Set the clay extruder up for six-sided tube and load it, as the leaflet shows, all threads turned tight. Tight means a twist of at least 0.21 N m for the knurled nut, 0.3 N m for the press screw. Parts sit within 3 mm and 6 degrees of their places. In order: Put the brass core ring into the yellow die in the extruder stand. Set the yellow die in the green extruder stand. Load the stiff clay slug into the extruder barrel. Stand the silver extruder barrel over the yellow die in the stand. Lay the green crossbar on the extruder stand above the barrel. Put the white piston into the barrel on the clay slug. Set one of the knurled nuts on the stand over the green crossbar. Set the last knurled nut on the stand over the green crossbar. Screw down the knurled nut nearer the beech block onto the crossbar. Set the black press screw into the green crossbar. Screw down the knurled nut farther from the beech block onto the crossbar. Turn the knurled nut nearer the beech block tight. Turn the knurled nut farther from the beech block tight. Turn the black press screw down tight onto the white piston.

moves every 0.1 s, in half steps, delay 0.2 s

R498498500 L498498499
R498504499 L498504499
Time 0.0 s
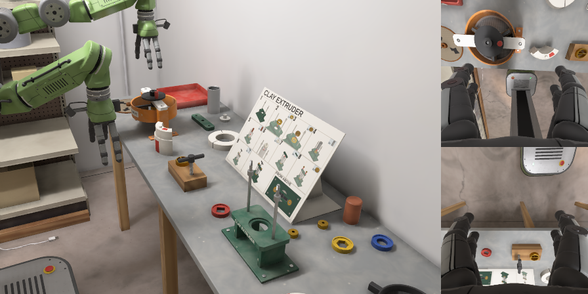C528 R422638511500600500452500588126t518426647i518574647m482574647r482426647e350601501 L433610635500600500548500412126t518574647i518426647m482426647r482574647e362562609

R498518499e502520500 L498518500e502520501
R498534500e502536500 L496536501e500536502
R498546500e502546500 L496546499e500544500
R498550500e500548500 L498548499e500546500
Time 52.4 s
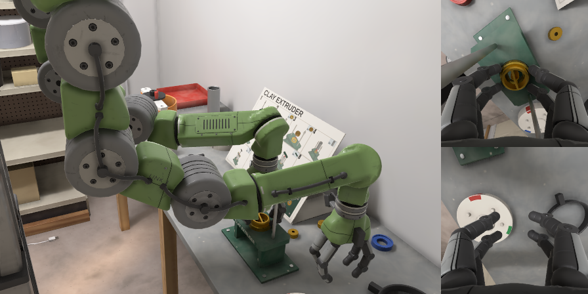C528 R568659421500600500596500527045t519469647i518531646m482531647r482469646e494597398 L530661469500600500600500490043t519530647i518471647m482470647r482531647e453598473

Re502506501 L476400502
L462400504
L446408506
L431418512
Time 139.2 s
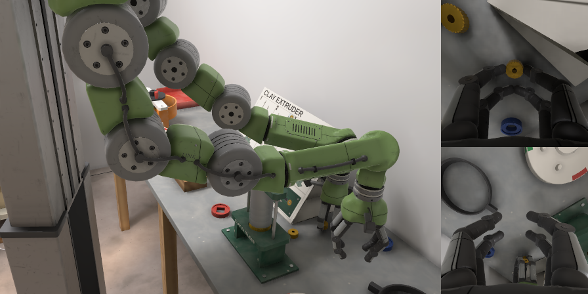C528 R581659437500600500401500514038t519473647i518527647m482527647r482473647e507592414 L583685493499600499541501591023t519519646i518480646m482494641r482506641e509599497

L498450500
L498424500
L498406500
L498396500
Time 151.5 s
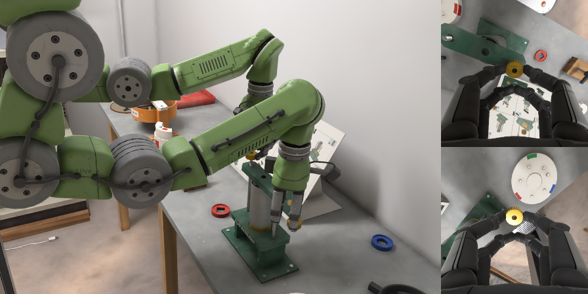C528 R539631427500600500473500404023t519481646i518520646m482506641r482494642e470587396 L526623485499600499424500566023t519519646i518480646m482494641r482506641e451577477

hold
R496498501 L497498503
hold
R497498503
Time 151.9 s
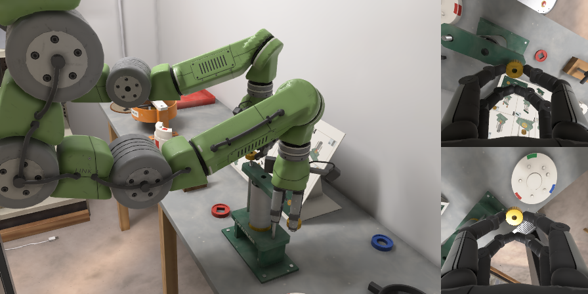C528 R539631427500600500473500404023t519481646i518520646m482506641r482494642e470587396 L526623485500600499424500566023t519519646i518480646m482494641r482506641e451578478

hold
hold
hold
L499502502
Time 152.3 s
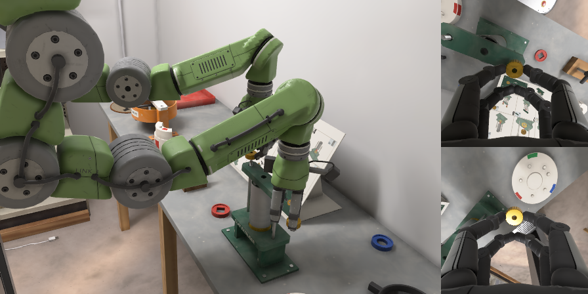C528 R538631427500600500473500404023t519481646i518520646m482506641r482494642e470587396 L525623485500600499424500566023t519519646i518480646m482494641r482506641e451578478

L501506504
L501512504
L499518502
L496518501
L496514499
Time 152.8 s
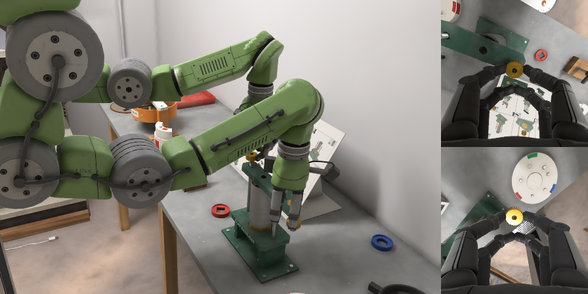C528 R538631427500600500473500404023t519481646i518520646m482506641r482494642e470587396 L526624486500600499424500566023t519519646i518480646m482494641r482506641e451578478

hold
hold
hold
L503502495500544500500
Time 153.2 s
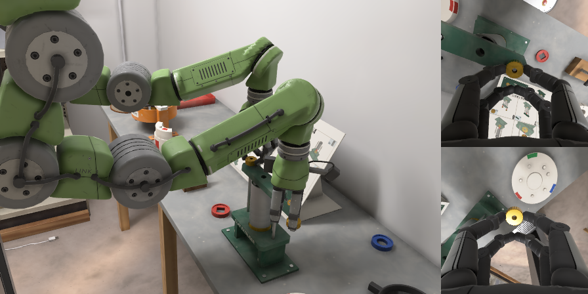C528 R538631427500600500473500404023t519481646i518520646m482506641r482494642e470587396 L526627486500600499425500566023t519519646i518480646m482494641r482506641e451580478

L506502490500590498500
L505502486500608498500
L502502483501610498500
Re502502501 L499502482501610498500e498478492
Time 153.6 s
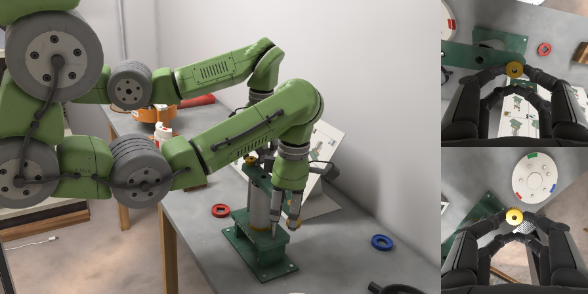C528 R538631427500600500473500404023t519481646i518520646m482506641r482494642e470587396 L527627485500600499449501586023t519519646i518480646m482494641r482506641e451579478

L496502483500612500500
L492502484500610500500
L490502484500610498500
L486502485500610498500
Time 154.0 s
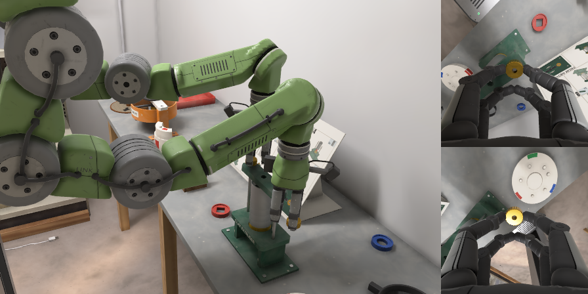C528 R538631427500600500473500404023t519481646i518520646m482506641r482494642e470587396 L527627481500600499529501596023t519519646i518480646m482494641r482506641e451574476

L482502488500610498500
L482502492500610500500
Re500492500 L480502495500608500500e487506499
Re500494500 L479502497498608500500e485510500
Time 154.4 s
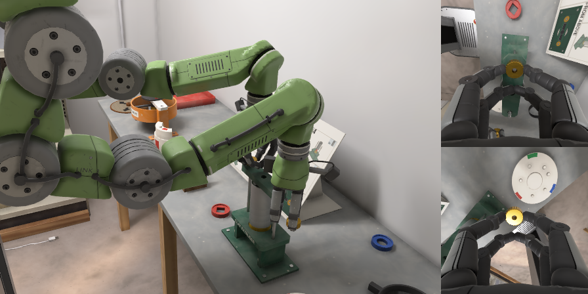C528 R538631427500600500473500404023t519481646i518520646m482506641r482494642e470587396 L525627478500600499590500543023t519519646i518480646m482494641r482506641e448572475

L480502501498610500500e484510502
L481502505500610498500e486512503
L482502509500610498500e486510503
L484502510500610500500e491506504
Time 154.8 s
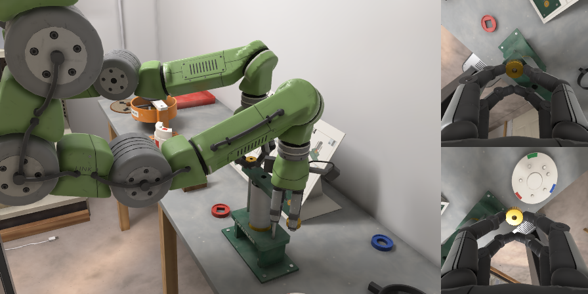C528 R538632427500600500473500404023t519481646i518520646m482506641r482494642e470586396 L522627478500600499593500463023t519519646i518480646m482494641r482506641e445573475

L487502512500608500500e495504505
L489502515498608500500i501525489e498502507
L492502517498610500500t499487496i501520493m500507497r500493497e500498508
L496502516500610500500t500496499i500507498m500502499r500498499
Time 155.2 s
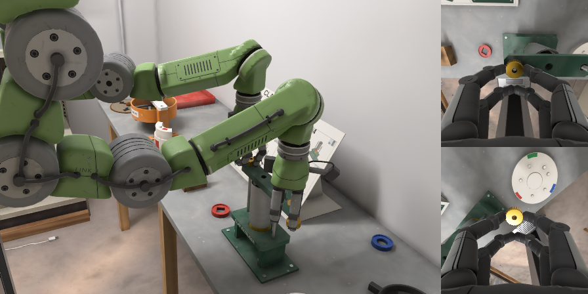C528 R538631427500600500473500404023t519481646i518520646m482506641r482494642e470586396 L519627480500600500536500407023t519519646i518480646m482494641r482506641e442574475

L500502515500602500500t500501500i500499500m500499500r500501500
L498502509500564500500i500499500m500499500r500501500
Lt500502500i500499500m500498500r500502500
L496500501500504500500t500502500i500499500m500498500r500502500
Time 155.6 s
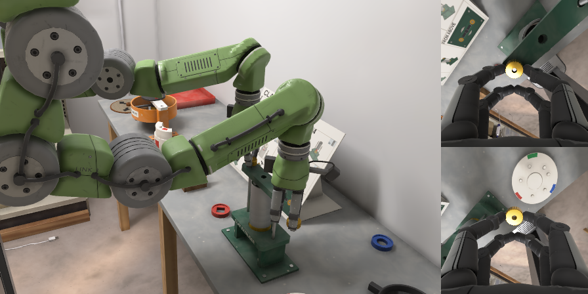C528 R538631427500600500473500404023t519481646i518520646m482506641r482494642e470586396 L519628484500600499458499409025t519520646i518479646m482493642r482507642e442572477

Lt500505500i500496500m500492501r500508501
L498498499i500495500m500487503r500513503
Li500496500m500486504r500514504
Li500499500m500489503r500511503
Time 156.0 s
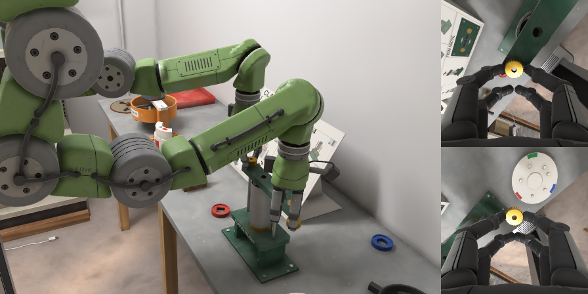C528 R538631427500600500473500404023t519481646i518520646m482506641r482494642e470586396 L519628485500600499449499414031t519523646i518476647m482490642r482510642e442572477

L497498497500474500500i500501500m500493502r500507502
L498496490500428500500
L498498484500396502500m500498501
L499498482500386502500
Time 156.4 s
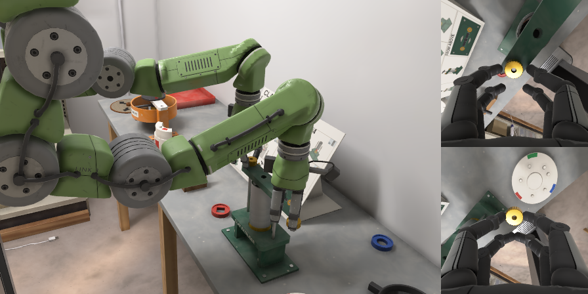C528 R538631427500600500473500404023t519481646i518520646m482506641r482494642e470586396 L519628484500600499455499410037t519526646i518473647m482476646r482524646e442572477

L502498483500386500500
Ri501474489 L504500484500386500500
L507500486500386500500
L509498487500386500500
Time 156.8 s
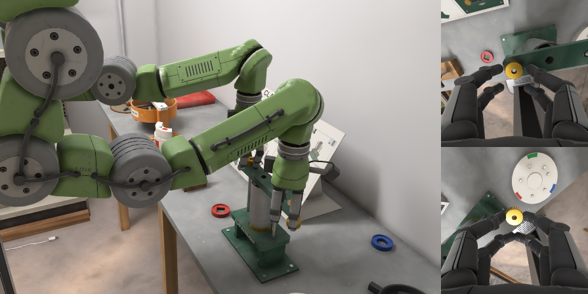C528 R538631427500600500473500404023t519481646i518520646m482506641r482494642e470586396 L519628480500600499535499407036t519526646i518474647m482474646r482525646e443576475

L512498491500386502500
L513498495500386502500
L515498500500386500500
L516500504500386500500
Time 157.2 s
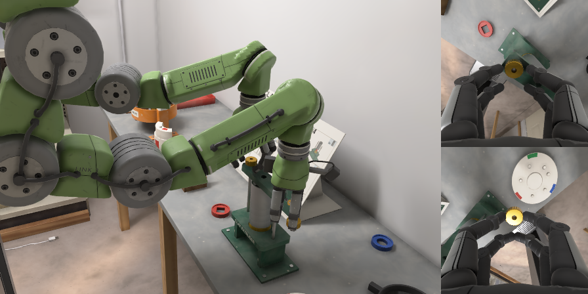C528 R538631427500600500473500404023t519481646i518520646m482506641r482494642e470586396 L522628478500600499594500467036t519526646i518474647m482474646r482525646e446581475

L514500507500386500500
L511498510500386500500
L509498512500384500500
L506498515500386502500
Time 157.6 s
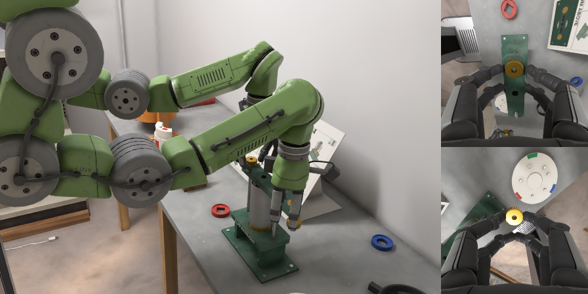C528 R538631427500600500473500404023t519481646i518520646m482506641r482494642e470586396 L526628478500600499586501550036t519526646i518474647m482474646r482525646e451584475

L502498516500386502500
L500498516500386500500
L496500517500386500500e504510509
L492500518500386500500e498500509
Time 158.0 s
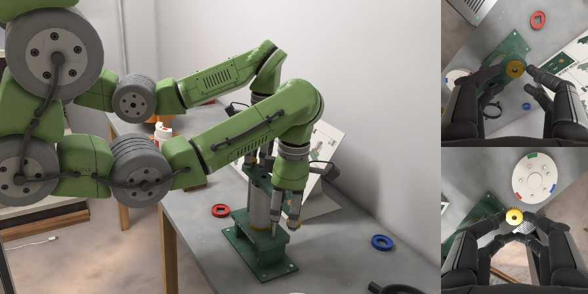C528 R538631427500600500473500404023t519481646i518520646m482506641r482494642e470586396 L528628481499600499517501599036t519526646i518474647m482474646r482525646e454587476

L488498516500386500500
L485498512500386502500
Ri501474489 L482500511500386502500
Ri501474489 L482498509500386500500
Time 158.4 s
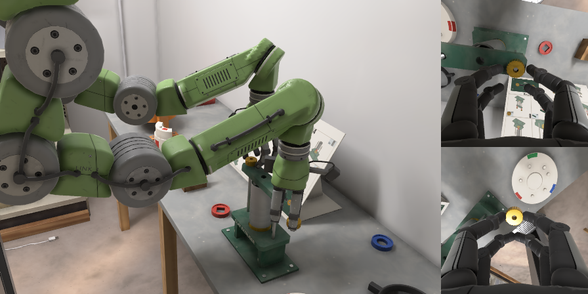C528 R538631427500600500473500404023t519481646i518520646m482506641r482494642e470586396 L527628485500600499436501577036t519526646i518474647m482474646r482525646e453589478

Ri501474489 L480498503500386500500
Ri501474489 L479498499500386502500
Ri501474489 L483500496500412502500t499495500i500505500m500505500r500495500
Ri501474489 L491498498500458500500t499489500i500511500m500511500r500490500
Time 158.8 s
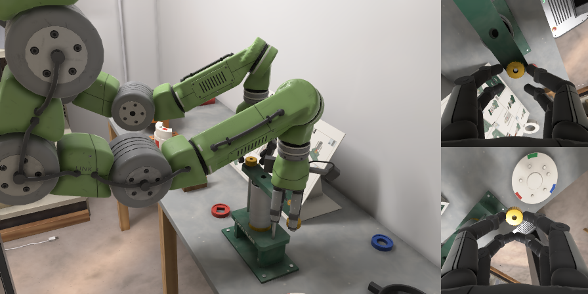C528 R538632427500600500473500404023t519481646i518520646m482506641r482494642e470586396 L523628487500600499400500500036t519526646i518474647m482474646r482525646e452593478

Ri501474489 Lt500489500i500512500m500512500r500489500
Ri501474489 L498498500t500499499i500502499m500502499r500498499
Ri501474489 Lt500493496i500510495m500507496r500493496
Ri501474489 Lt500487494i500520491m500514493r500486493
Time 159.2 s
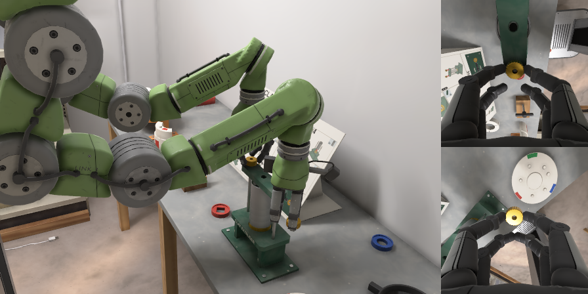C528 R538631427500600500473500404023t519481646i518520646m482506641r482494642e470586396 L521628486500600499408500461026t518521647i518479647m482482647r482518646e450593478

Ri501474489 Lt500484493i500523490m500518491r500482492
Ri501474489 Lt500482493i500524490m500516493r500485494
R496498499i501474489 L500498502500526500500t500481493m500510496
Ri501474489 L507498504500572500500
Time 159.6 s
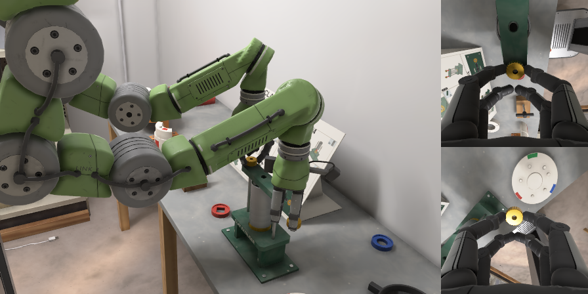C528 R539632427500600500473500404023t519481646i518520646m482506641r482494642e470586396 L522628486500600499408499461024t518521646i518481646m482494641r482506641e450593478

Ri501474489 L513496503500604498500i500524490
Ri501474489 L516498500500612498500
Ri501474489 L515498496500614498500
Ri501474489 L514498492500614498500
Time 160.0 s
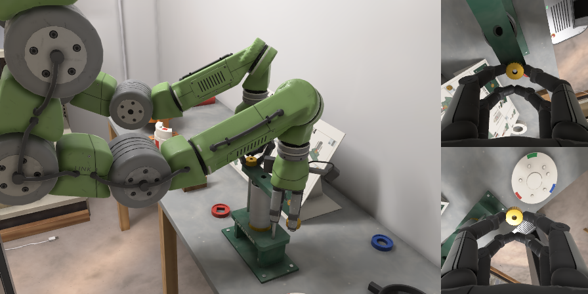C528 R538632427500600500473500404023t519481646i518520646m482506641r482494642e470586396 L523628486500600499400500507024t519520646i518481646m482494641r482506641e451591478

Ri501474489 L512498489500614498500
Ri501474489 L509496487500614498500
Ri501474489 L506498484500614498500
Ri501474489 L504498483500614498500
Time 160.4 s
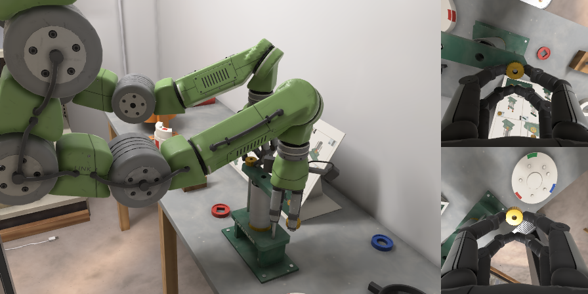C528 R538631427500600500473500404023t519481646i518520646m482506641r482494642e470586396 L527628485499600499441500580024t519520646i518481646m482494641r482506641e453587478

Ri501474489 L499498482500614498500
Ri501474489 L496498483500614498500
Ri501474489 L492498484500616498500
Ri501474489 L490498484500616498500
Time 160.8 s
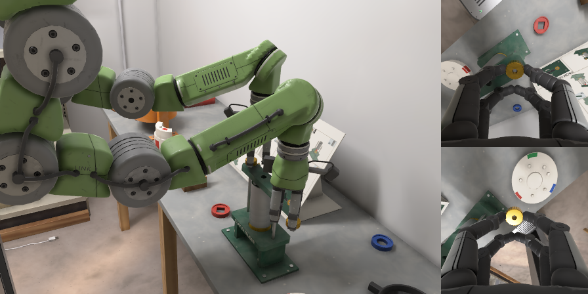C528 R538631427500600500473500404023t519481646i518520646m482506641r482494642e470586396 L527628481499600499523501597024t519520646i518480646m482494641r482506641e453583476

Ri501474489 L486498487500614498500
Ri501474489 L482498488500614500500
Ri501474489 L482498492500614500500
Ri501474489 L481498497500614498500
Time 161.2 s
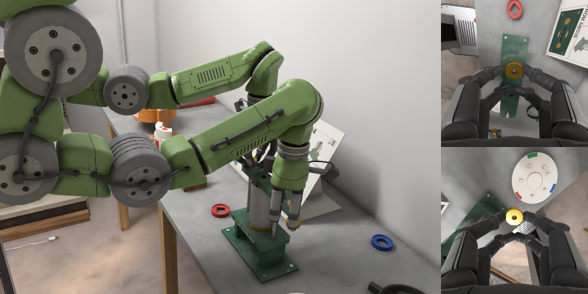C528 R538631427500600500473500404023t519481646i518520646m482506641r482494642e470586396 L525628479500600499589500545024t519519646i518479646m482494641r482506641e450581475

Ri501474489 L480498501500616498500
Ri501474489 L481498505500616500500
Ri501474489 L483498506500614500500t499484493i501526489
Ri502474489 L484498510500614500500
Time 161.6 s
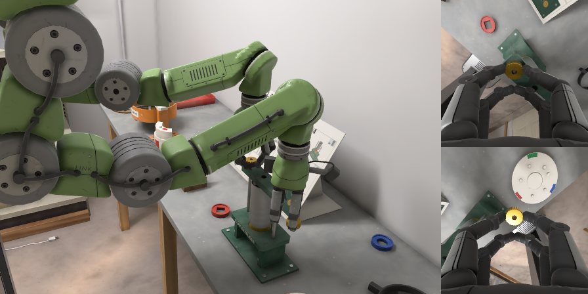C528 R538632427500600500473500404023t519481646i518520646m482506641r482494642e470586396 L522628478500600499592500461023t519519646i518479646m482494641r482506641e445578475

Ri502474489 L487498514500616500500
Ri502474489 L491498515500616498500e498494507
Ri502474489e502504501 L496498516498614499500t500492497i501514496m500505498r500495498e502496508
Ri502474489 L498498517500614500500t501500500i500501500m500501500r500499500
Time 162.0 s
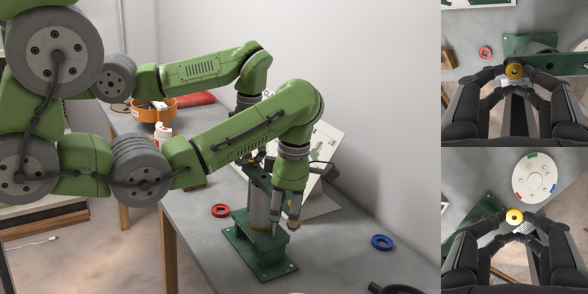C528 R538632427500600500473500404023t519481646i518520646m482506641r482494642e470586396 L519628481500600500530500404024t518519646i518480646m482494641r482506641e442574475

Ri502474489 L500498515500588500500t500501500i500499500m500499500r500501500
Ri502474489 L500498506500542500500t500501500i500498500m500498500r500502500
Ri502474489 Lt499501500i500498500m500498500r500502500
Ri502474489 Lt500502500i500497500m500497500r500503500
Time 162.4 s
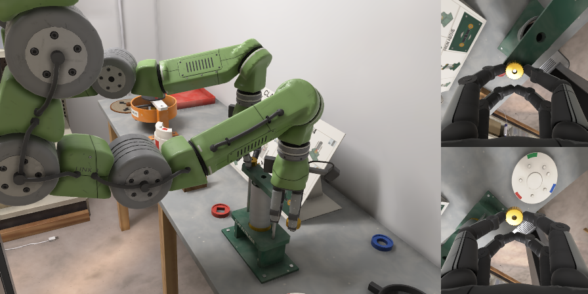C528 R538632427500600500473500404023t519481646i518520646m482506641r482494642e470587396 L519628484499600499453499412027t519521647i518478647m482493642r482507642e443572477

Ri502474489 Lt500506500i500495500m500488503r500511503
Ri502474489 Li500497500m500486504r500514504
Ri502474489 Lt500502500i500499500m500487504r500513504
Ri502474489 Lm500491502r500509502
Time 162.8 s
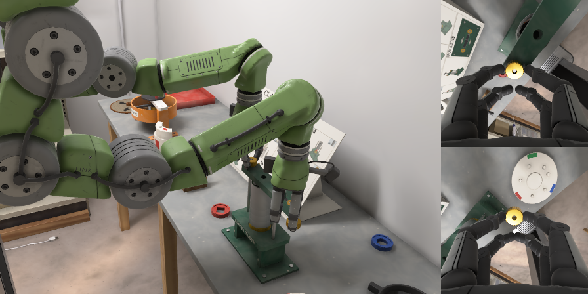C528 R538632427500600500473500404023t519481646i518520646m482506641r482494642e470587396 L519628484499600499449499414033t518524647i518475647m482489643r482511642e443571477

Ri502474489 L495500495500474500500r500505501
Ri502474489 L493500489500428500500
Ri502474489 L492498486500398500500m500498500
Ri502474489 L496498483500388500500r500501500
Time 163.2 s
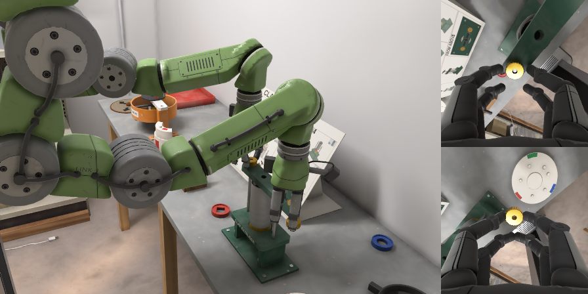C528 R538632427500600500473500404023t519481646i518520646m482506641r482494642e470587396 L519628484499600499456499410036t518526647i518474647m482476646r482524646e443572477

Ri502474489 L499498482500386500500
Ri502474489 L504500484500386502500
Ri502474489 L509500485500384502500
Ri502474489 L511498487500384500500
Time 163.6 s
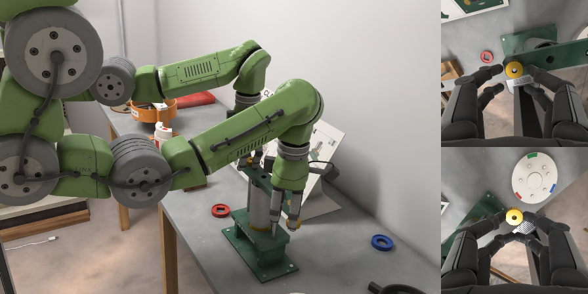C528 R538632427500600500473500404023t519481646i518520646m482506641r482494642e470587396 L519628480500600499535499406036t518526647i518474647m482474646r482525646e442577475

Ri502474489 L512498491500386500500
Ri502474489 L513498495500386500500
Ri502474489 L515498500500386502500
Ri502474489 L515498502500386502500
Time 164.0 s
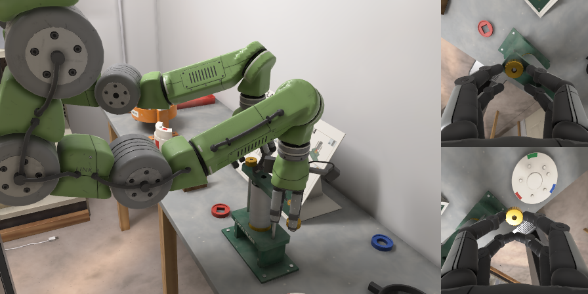C528 R538632427500600500473500404023t519481646i518520646m482506641r482494642e470587396 L522628478500600499594500467036t518526647i518474647m482474646r482526646e446581475

Ri502474489 L514500507500386500500
Ri502474489 L511500510500386500500
Ri502474489 L510498514500386500500
Ri502474489 L506498515500386500500
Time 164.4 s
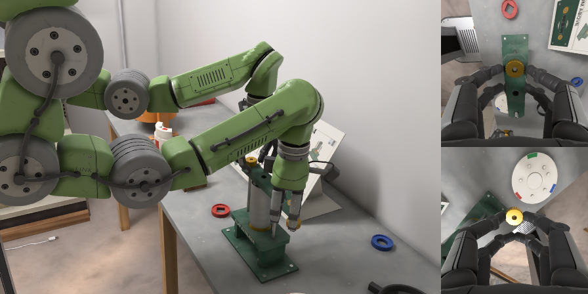C528 R538632427500600500473500404023t519481646i518520646m482506641r482494642e470587396 L525628478500600499586501550036t518526647i518474647m482474646r482526646e451584475

Ri502474489 L502498516500386500500
Ri502474489 L499498519500386502500
Ri502474489 L496500517500386502500e508508508
Ri502474489e502492501 L492500517500386500500
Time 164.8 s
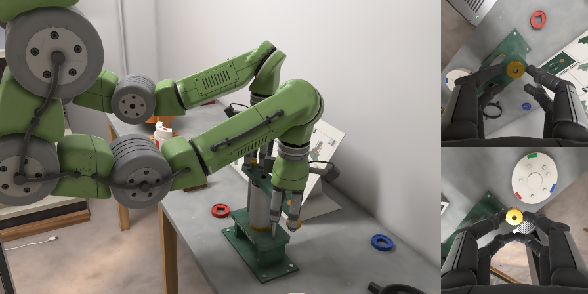C528 R538632427500600500473500404023t519481646i518520646m482506641r482494642e470587396 L528628481500600499517501599036t518526647i518474647m482474646r482526646e453587476

Ri502474489 L488498516500386500500
Ri502474489 L485496512500386502500
Ri502474489 L484498510500386502500
Ri502474489 L482500509500386500500
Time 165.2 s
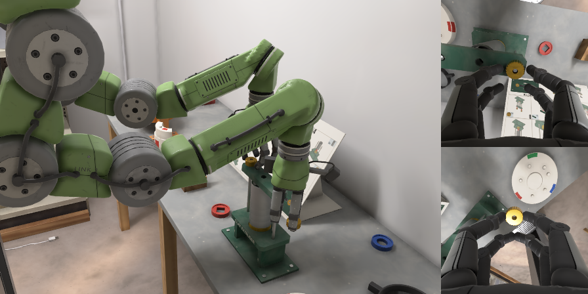C528 R538632427500600500473500404023t519481646i518520646m482506641r482494642e470586396 L526628485500600499436501577036t518526647i518474647m482474646r482526646e454591478

Ri502474489 L480498503500386500500
Ri502474489 L479498499500388502500
Ri502474489 L483498496500412502500t500494500i500506500m500505500r500495500
Ri502474489 L491500498500458500500t500489500i500512500m500511500r500489500
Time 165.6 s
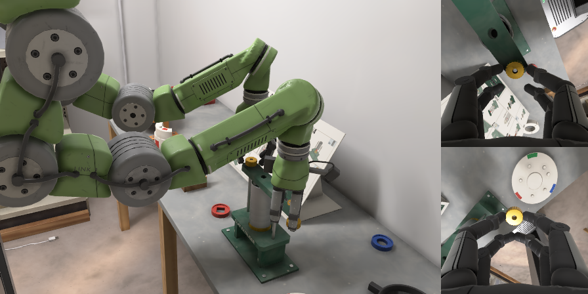C528 R538632427500600500473500404023t519481646i518520646m482506641r482494642e470586396 L523628487500600499400500500036t518526647i518474647m482474646r482526646e451593478

Ri502474489 Lt500488500i500512500m500511500r500489500
Ri502474489 Lt500499499i500503499m500501499r500499499
Ri502474489 Lt500493496i500511495m500506497r500494497
Ri502474489 Lt500486493i500520490m500514493r500486493
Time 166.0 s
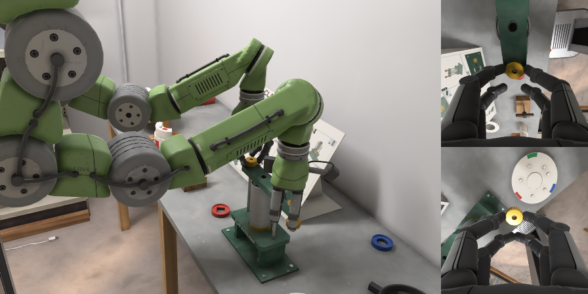C528 R538631427500600500473500404023t519481646i518520646m482506641r482494642e470586396 L521628486500600499408500461025t518520648i518479648m482482647r482518646e450593478

Ri502474489 L496498501500500500500t500483492i500524489m500519491r500481491
Ri502474489 Lt500483493i500522490m500514493r500486493
Ri502474489 L500498500500526500500t500481493i500525490m500509497r500491497
Ri502474489 L509496502500572500500
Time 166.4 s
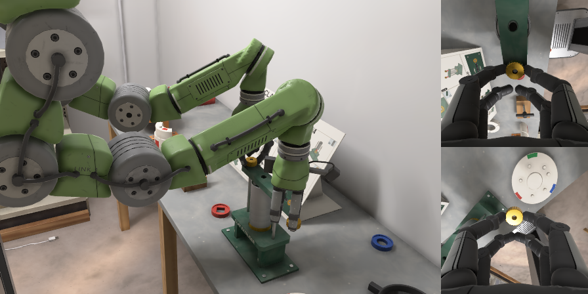C528 R538632427500600500473500404023t519481646i518520646m482506641r482494642e470586396 L521628486500600499408499461024t518520646i518481646m482493641r482506641e450593478

Ri502474489 L513496501500604498500
Ri502474489 L516496498500614498500
Rt499517494i502474489 L515498494500614498500
Ri502474489 L512498491500614498500
